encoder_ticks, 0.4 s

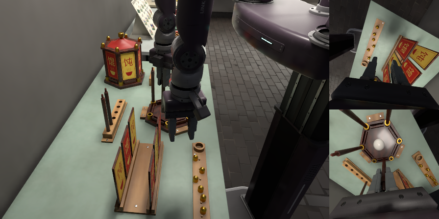R joints -3 38 43 99 -4 0 -38, 362 -176 206, 1 0 -100, -70 71 -1, 13. L joints -9 38 36 102 0 4 -84, 375 140 230, 1 0 -100, 100 -4 1, 40. Torso joints 980. Base. Camera 510 582 646, -16 -79 -59, -98 19 1
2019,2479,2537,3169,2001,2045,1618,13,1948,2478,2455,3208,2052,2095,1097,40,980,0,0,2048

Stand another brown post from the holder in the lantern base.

1950,2420,2651,3289,2057,1872,1632,0,1948,2479,2454,3207,2051,2095,1097,40,980,0,0,2048
